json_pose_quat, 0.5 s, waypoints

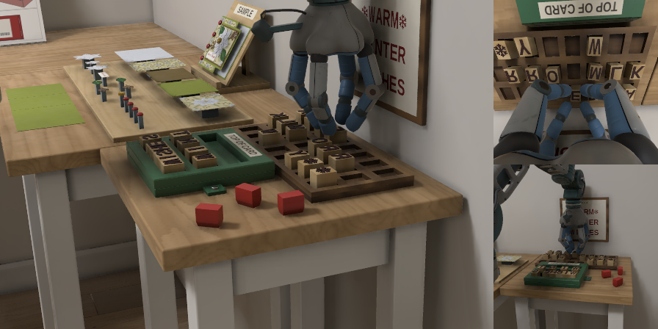R 680 -227 47, 5 -1 -100, 79 61 4, 29, tips 0 -24 157, 24 0 157, 0 24 157, -24 0 157. Base. Camera 155 -1108 337, 38 86 -33, 91 -41 -4
{"arm": {"position": [0.680, -0.227, 0.047], "rotation": [0.024, 0.440, 0.898, 0.008], "gripper": 0.029, "thumb": [0.000, -0.024, 0.157], "index": [0.024, 0.000, 0.157], "middle": [0.000, 0.024, 0.157], "ring": [-0.024, 0.000, 0.157]}, "base": [0.000, 0.000, 0.000]}

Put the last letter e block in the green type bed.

{"arm": {"position": [0.680, -0.227, 0.035], "rotation": [0.024, 0.440, 0.898, 0.009]}, "base": [0.000, 0.000, -0.001]}
